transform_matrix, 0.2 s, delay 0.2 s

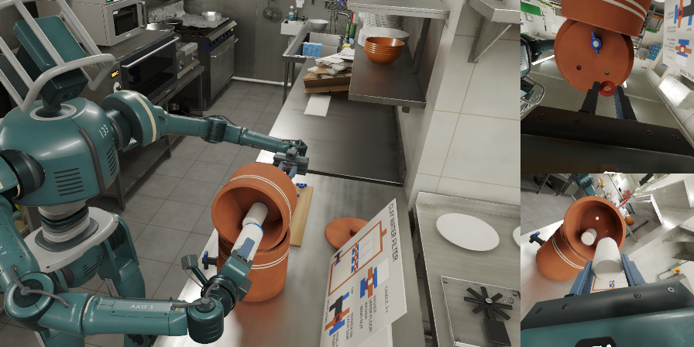R 558 27 304, -25 96 -9, 39 19 90, 48. L 452 427 264, 26 -96 8, 97 26 -1, 28. Base. Camera 923 -566 919, -42 75 -51, 86 51 4
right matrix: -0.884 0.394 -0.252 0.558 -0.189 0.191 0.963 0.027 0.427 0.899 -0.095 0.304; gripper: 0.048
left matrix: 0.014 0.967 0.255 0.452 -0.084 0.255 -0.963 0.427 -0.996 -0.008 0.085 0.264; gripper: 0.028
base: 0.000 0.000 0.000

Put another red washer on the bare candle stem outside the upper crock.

right matrix: -0.886 0.395 -0.243 0.554 -0.181 0.188 0.965 0.075 0.427 0.899 -0.095 0.295; gripper: 0.039
left matrix: 0.018 0.967 0.256 0.460 -0.095 0.256 -0.962 0.396 -0.995 -0.007 0.096 0.275; gripper: 0.000
